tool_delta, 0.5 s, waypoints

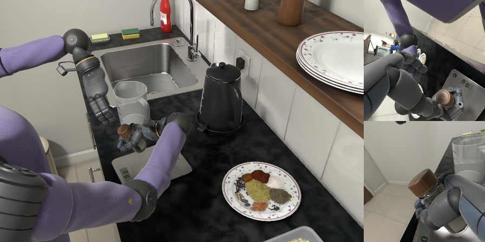R -189 713 808, -71 61 -36, -41 6 91, 0, tips 17 30 103, 26 38 103, 7 38 103. L -217 572 804, 36 93 9, -26 0 97, 70, tips 17 2 106, 26 -83 107, 7 -83 107. Camera 810, -1 61 80, 100 1 0

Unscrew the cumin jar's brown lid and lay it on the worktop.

R500500500500500500500t502516494i500490494m500495497 L494497538500500500486t500492500i500507500m500507500
